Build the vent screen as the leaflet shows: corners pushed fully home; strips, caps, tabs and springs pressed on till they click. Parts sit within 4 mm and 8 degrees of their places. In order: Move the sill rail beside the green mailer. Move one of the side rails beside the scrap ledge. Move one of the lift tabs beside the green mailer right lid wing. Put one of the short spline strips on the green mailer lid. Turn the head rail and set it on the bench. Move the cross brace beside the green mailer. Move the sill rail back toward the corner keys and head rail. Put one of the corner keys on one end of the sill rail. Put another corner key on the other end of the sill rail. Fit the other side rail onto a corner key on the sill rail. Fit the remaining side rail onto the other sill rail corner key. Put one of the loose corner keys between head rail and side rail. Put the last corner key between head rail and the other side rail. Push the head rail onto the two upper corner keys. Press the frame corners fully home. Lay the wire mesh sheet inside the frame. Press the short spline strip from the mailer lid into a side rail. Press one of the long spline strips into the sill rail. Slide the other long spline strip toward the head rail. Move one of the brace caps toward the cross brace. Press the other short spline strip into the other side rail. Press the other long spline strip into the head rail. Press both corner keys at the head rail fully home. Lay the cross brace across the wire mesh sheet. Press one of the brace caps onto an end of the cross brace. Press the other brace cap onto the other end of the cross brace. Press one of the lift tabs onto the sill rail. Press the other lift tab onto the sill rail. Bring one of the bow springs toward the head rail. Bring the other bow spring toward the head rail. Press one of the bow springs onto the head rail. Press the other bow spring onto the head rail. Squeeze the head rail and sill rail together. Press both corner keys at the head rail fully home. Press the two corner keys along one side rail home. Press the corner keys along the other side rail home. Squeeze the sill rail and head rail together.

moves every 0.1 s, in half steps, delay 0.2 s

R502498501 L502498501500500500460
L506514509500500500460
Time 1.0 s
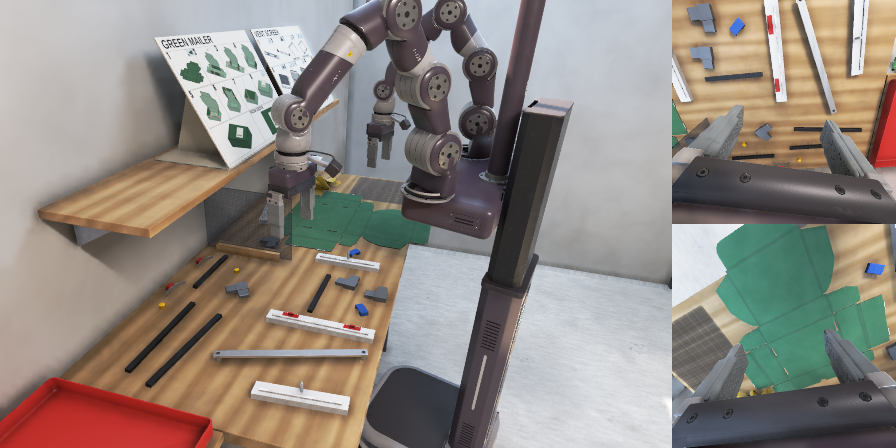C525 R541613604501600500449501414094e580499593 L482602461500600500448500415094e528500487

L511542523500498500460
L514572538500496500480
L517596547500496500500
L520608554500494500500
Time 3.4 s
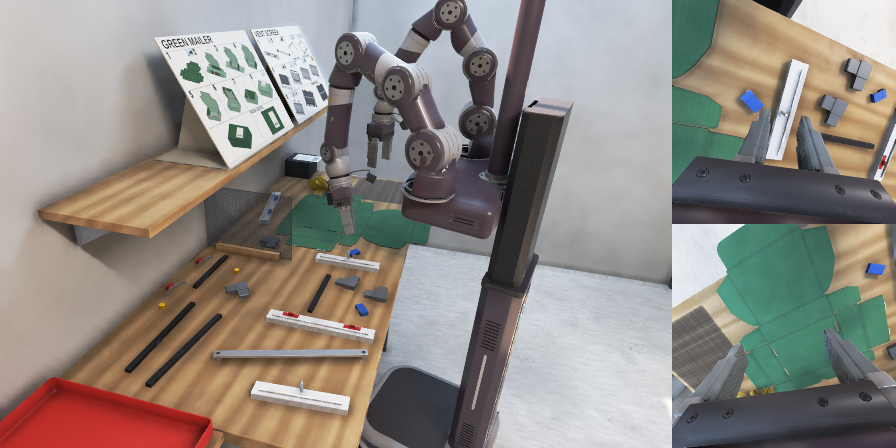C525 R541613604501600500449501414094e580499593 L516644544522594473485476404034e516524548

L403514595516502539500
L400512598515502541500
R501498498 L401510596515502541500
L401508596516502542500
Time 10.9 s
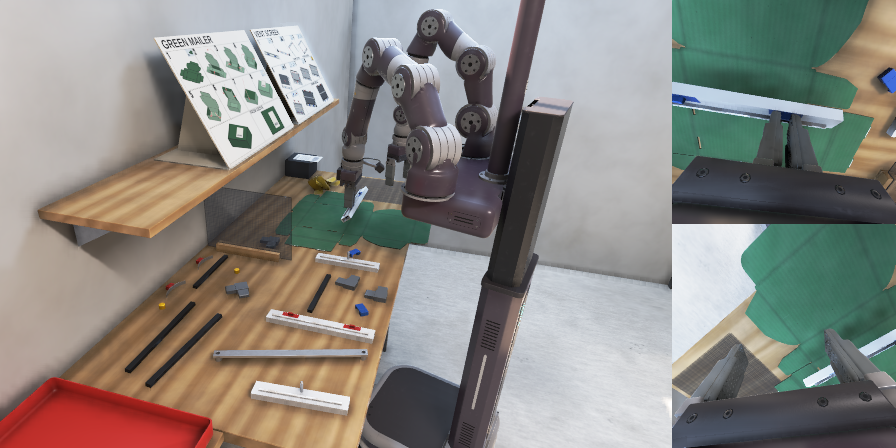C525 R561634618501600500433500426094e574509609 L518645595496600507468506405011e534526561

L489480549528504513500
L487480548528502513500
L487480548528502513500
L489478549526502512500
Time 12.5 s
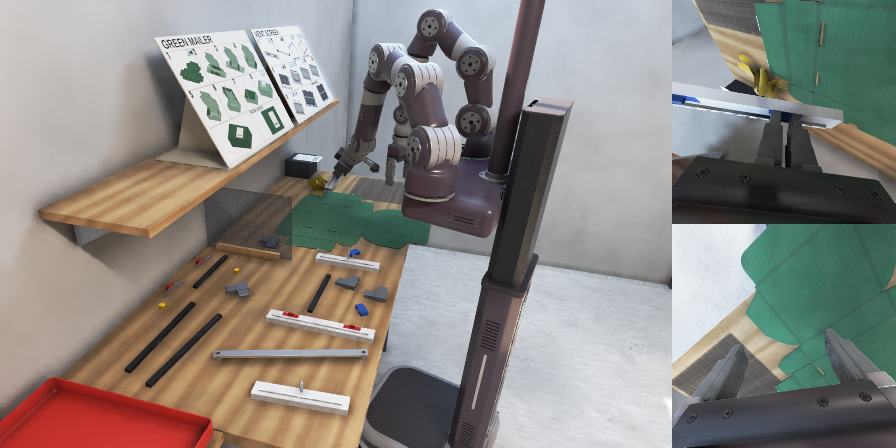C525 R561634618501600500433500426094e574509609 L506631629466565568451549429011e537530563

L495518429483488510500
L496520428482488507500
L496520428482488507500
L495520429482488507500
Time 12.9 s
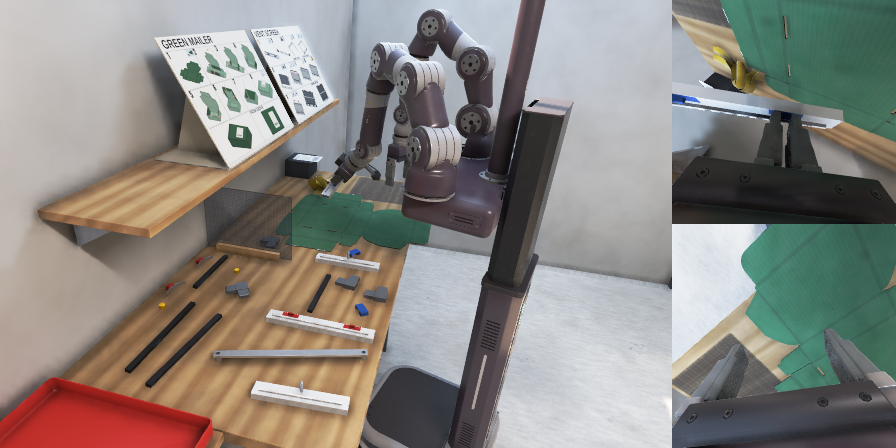C525 R561634618501600500433500426094e574509609 L505635615457569558454538420011e538529562

L496518428481486509500
L496518428484486508500
L496518428484488508500
L495518426482488507500
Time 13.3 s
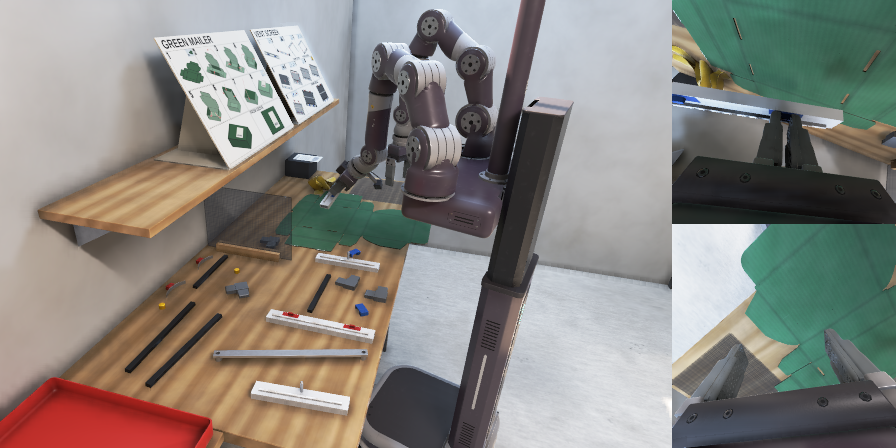C525 R561634618501600500433500426094e574509609 L504639601448573545460526412011e539530562

L495518426482488507500
L495518429482488507500
L498520429482488507500
L497526433484488508500
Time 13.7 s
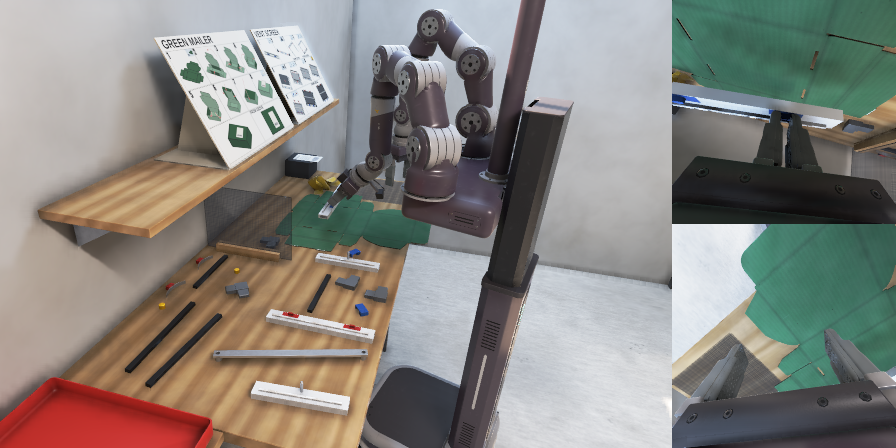C525 R561634618501600500433500426094e574509609 L502643587442575532466513407011e539532563

L498532439487490508500
L499538457491492506500
L501542478
L502538491
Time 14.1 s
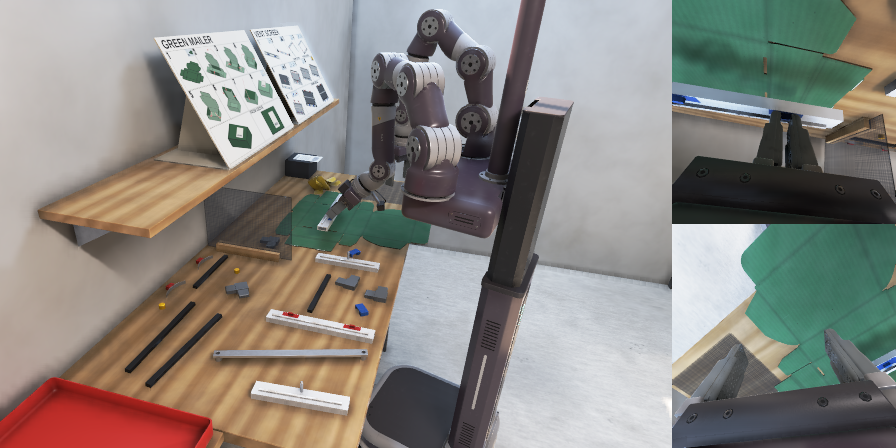C525 R561634618501600500433500426094e574509609 L501649574436574519473502404011e538539566

L502528497500500500500
L502514497
hold
hold
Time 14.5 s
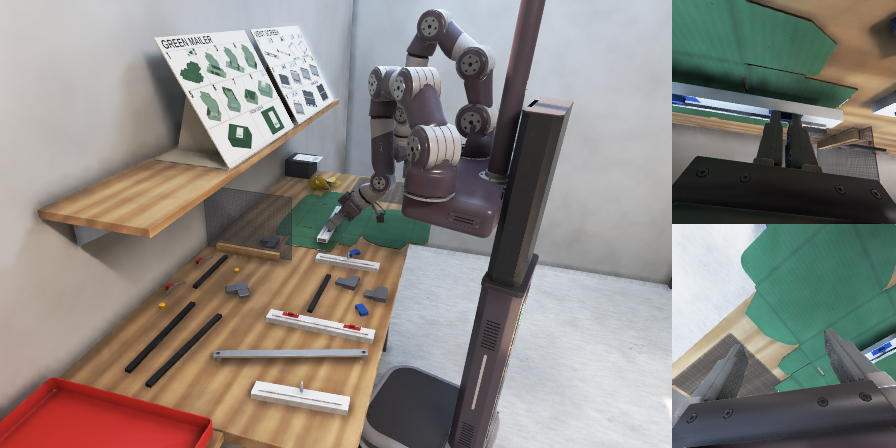C525 R561634618501600500433500426094e574509609 L501657572435574517475500403011e538546568

L501498498
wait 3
R502496497
hold
hold
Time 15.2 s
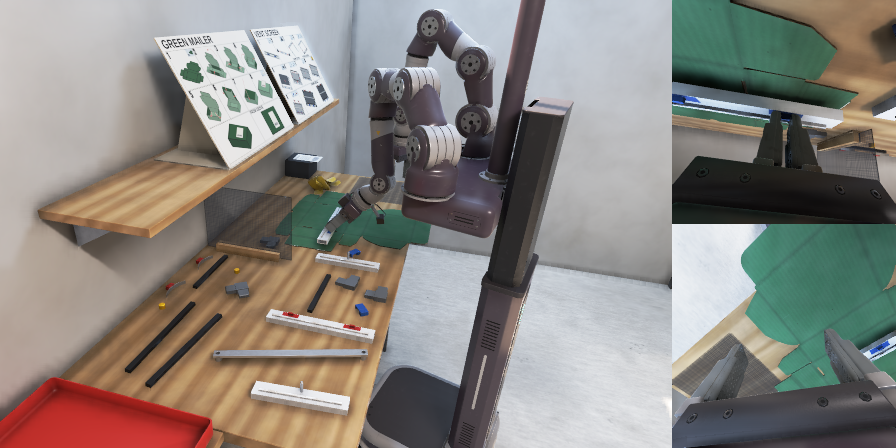C525 R561634618501600500433500426094e575509609 L501657572435574517474500403011e538546568

hold
L501504498
L501508498
L501510498
L501510498
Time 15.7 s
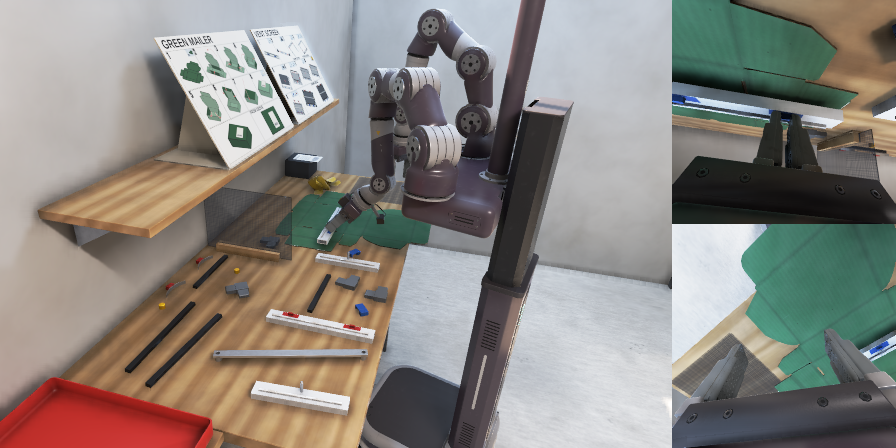C525 R561634618501600500433500426094e575509609 L501658572435574517475500403011e538547569

L501510498
L501506498
hold
hold
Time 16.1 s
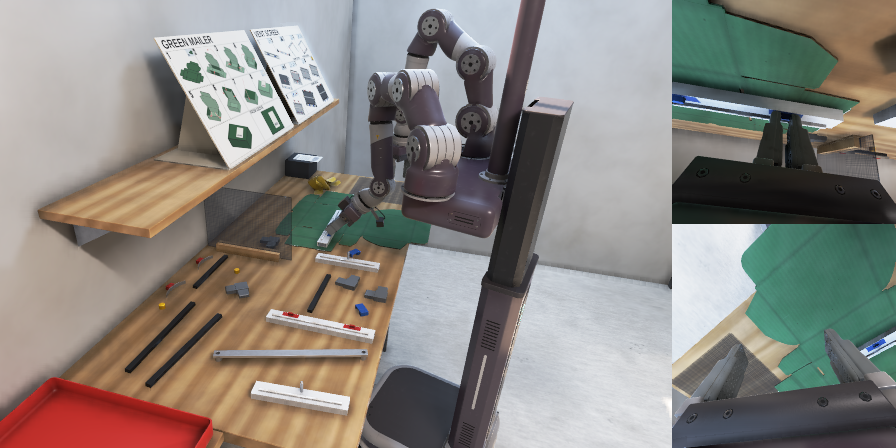C525 R561634618501600500433500426094e575508609 L501660573435574517475500403011e537549569

hold
L501502498
L501506498
L501510498
L501498498
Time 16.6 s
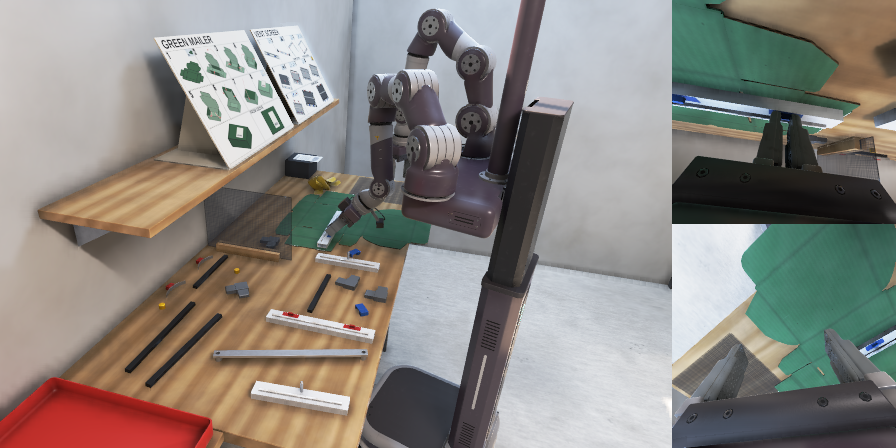C525 R561634618501600500433500426094e575508609 L501661573435574517475500403011e537550569

hold
hold
hold
hold
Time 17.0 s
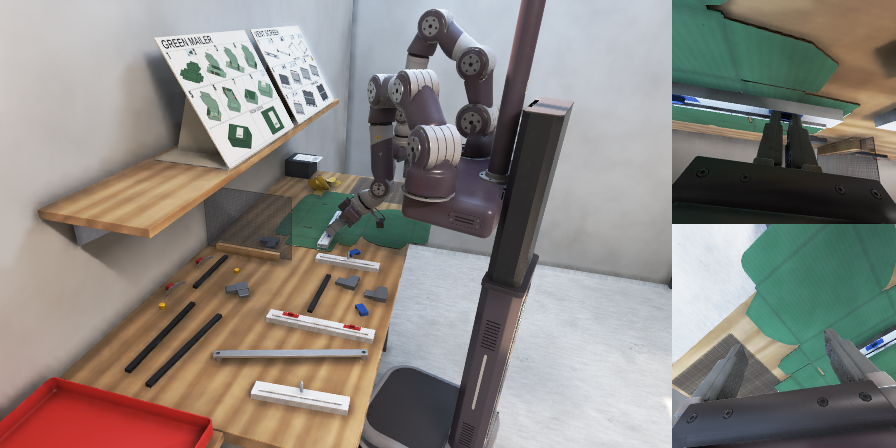C525 R561634618501600500433500426094e575509609 L501661573435574517474500403011e537550569

hold
L502498497500500500514
hold
hold
hold
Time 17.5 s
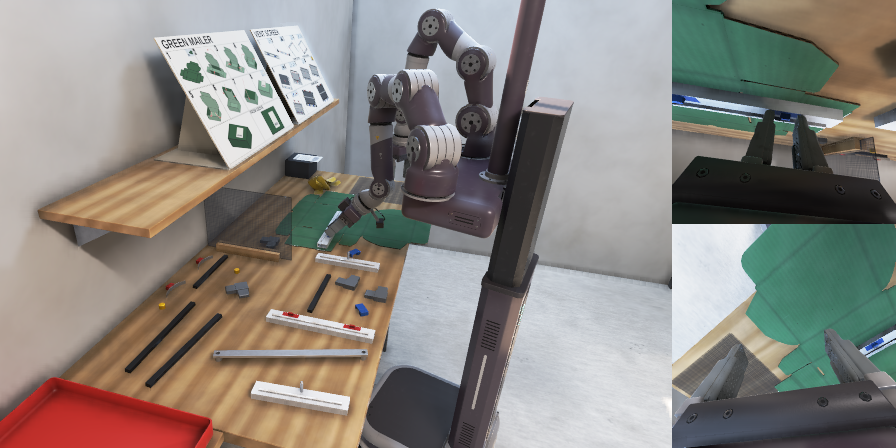C525 R561634618501600500433500426094e575509609 L501661573435574517474500403025e537550569

L501496498
L501484498
L501472498
L501470498
L501476498
L501486498
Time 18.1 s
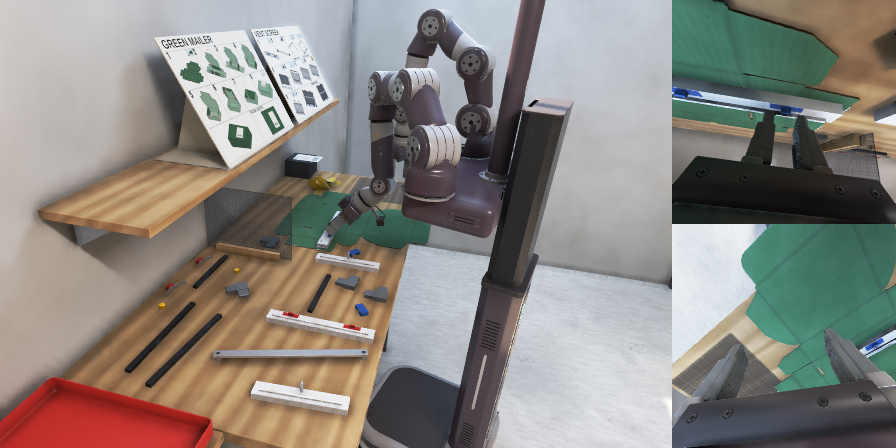C525 R561634618501600500433500426094e575508609 L502656573435574517474500403025e538545568

hold
hold
L501496496501498498529
L502486487505490496500
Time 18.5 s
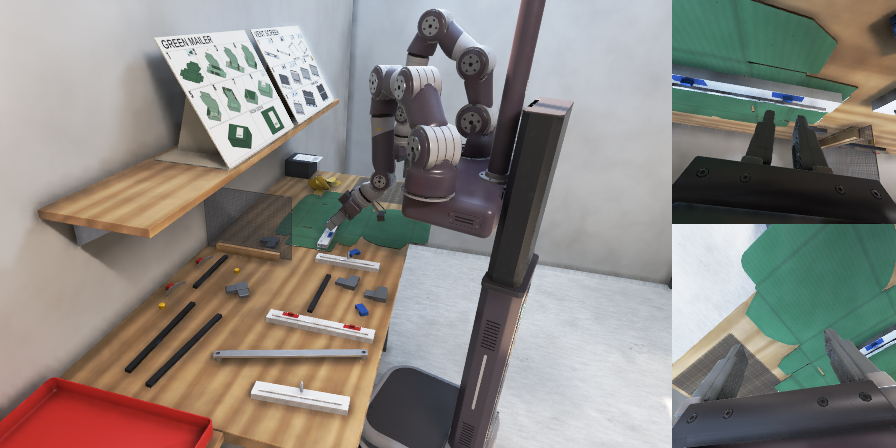C525 R561634618501600500433500426094e575509609 L502655573435574517474500403025e538544568

L503476475510480493500
L505480459517464487500
L506490445523452482500
L507498440527444480500
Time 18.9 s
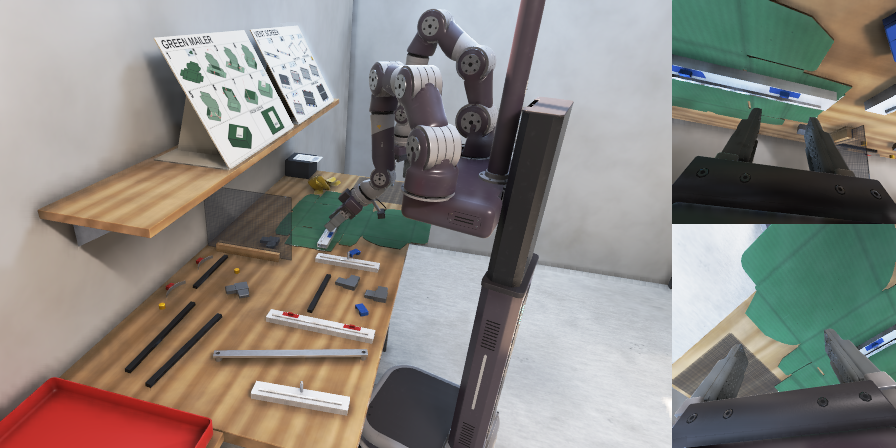C525 R561634618501600500433500426094e575508609 L502652568437577513488508401054e537539565

L507500440525444479500
L508502442525444479500
L510502440524444481500
L511500441524442481500
